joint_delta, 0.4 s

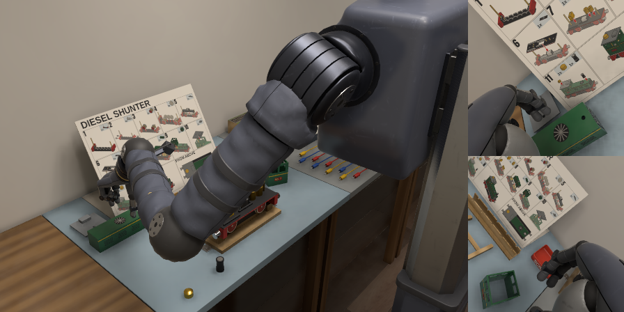R joints 42 82 -61 127 54 -47 35, 439 -299 262, 0 0 -100, 94 34 0, 32, tips 15 23 124, 24 70 125, 6 70 125, -10 40 66, -21 39 60. L joints 25 29 -36 86 17 -60 31, 594 227 99, 0 4 -100, -100 3 0, 65, tips 15 -8 125, 23 -88 125, 6 -87 125, -10 -40 66, -21 -39 59. Torso joints 819. Base. Camera -257 766 774, 58 -66 -48, -75 -66 0

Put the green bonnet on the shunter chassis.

R500501500500500501500499t500499500i500499500m500500500r500500500l499500499 L519499509396556587443499i500502500m500500500r500500501l500500501 B500500500
